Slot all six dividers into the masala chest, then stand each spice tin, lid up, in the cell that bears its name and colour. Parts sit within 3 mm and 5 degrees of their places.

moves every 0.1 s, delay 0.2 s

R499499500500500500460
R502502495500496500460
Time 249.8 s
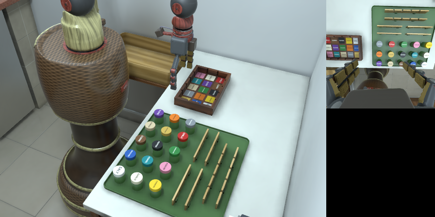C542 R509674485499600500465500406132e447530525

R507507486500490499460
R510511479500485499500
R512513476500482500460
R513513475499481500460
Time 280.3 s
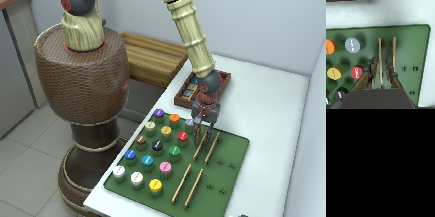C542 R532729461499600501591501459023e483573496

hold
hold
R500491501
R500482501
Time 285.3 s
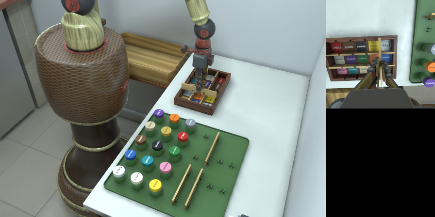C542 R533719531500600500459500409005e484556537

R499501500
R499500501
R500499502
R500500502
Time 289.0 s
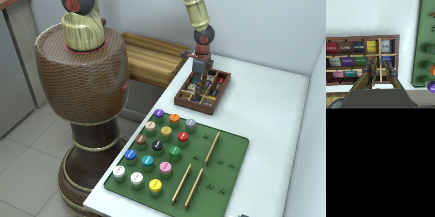C542 R533723530500600500461500408024e487559537

R502494471500482500500
R502497470500481500500
R502498470500481500500
R502498471499482500500
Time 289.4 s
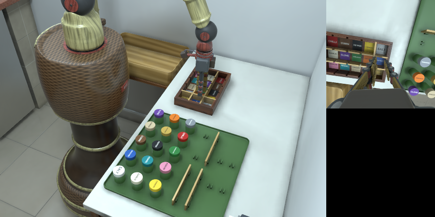C542 R534717521500600500482500402024e483556532

R501498471499482500500
R501498470499482500500
R501498470499482500500
R502499471500482500500
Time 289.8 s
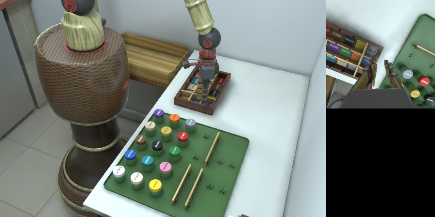C542 R536717508500600501510501401024e483557525

R502499471500482500500
R502498470499482500500
R502498470499482499500
R501498471499482500500
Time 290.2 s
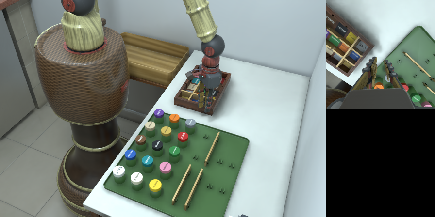C542 R537717496500600501537501407024e483559517

R501498470499482500500
R502499471500482500500
R502498471500482500500
R502499471499482499500
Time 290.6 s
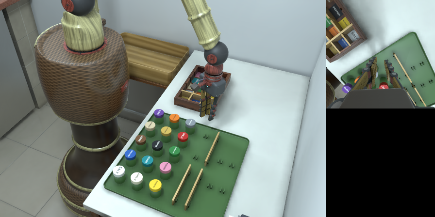C542 R539717483500600500561501421024e483562511

R501498471499482499500
R501498471499482500500
R502500471499483500500
R502503472500485500500
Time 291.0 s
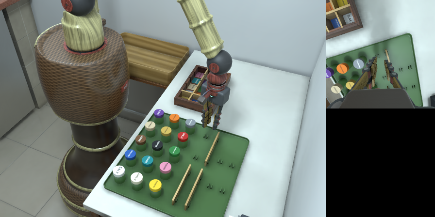C542 R540717470500600501580500440024e483565504

R502506478500491500500
R501507484
R500505493
R499500499499500499500
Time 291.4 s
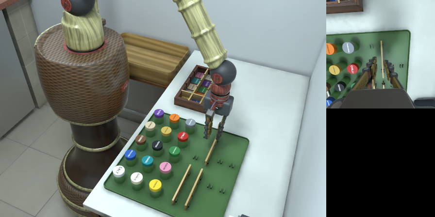C542 R541718458499600501591501459024e484570497

Re506501497
hold
hold
hold
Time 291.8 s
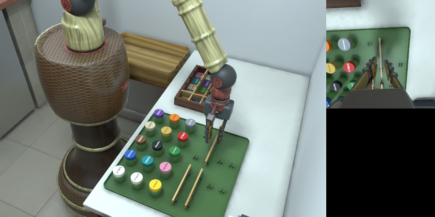C542 R541720456500600501591500459024e484571496

hold
hold
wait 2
R500498502
hold
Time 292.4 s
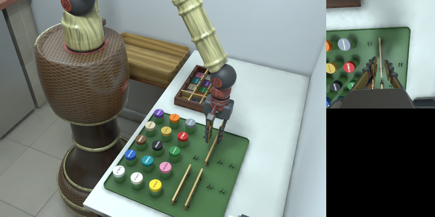C542 R542720456500600500591500459024e485571496

hold
hold
R499506501
R499514501
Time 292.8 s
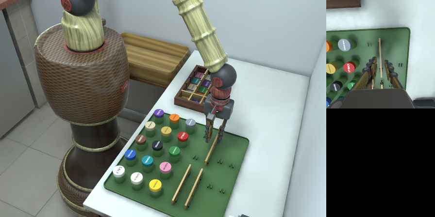C542 R542720456500600500591500459024e485571496

R499519501
R500517500499500500476
R499514501
R499508501
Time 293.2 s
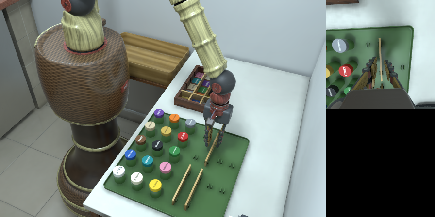C542 R542727456500600500591500459024e486575495

R499503501
hold
hold
hold
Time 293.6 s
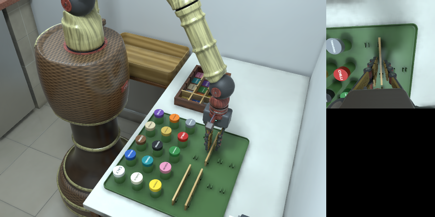C542 R542730456500600500591500459015e488578494

hold
hold
hold
R500491501
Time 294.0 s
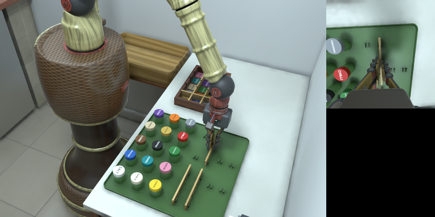C542 R542730456500600500591500459005e488578494

R500482501
R499470502
R499462504
R499463511501506500500
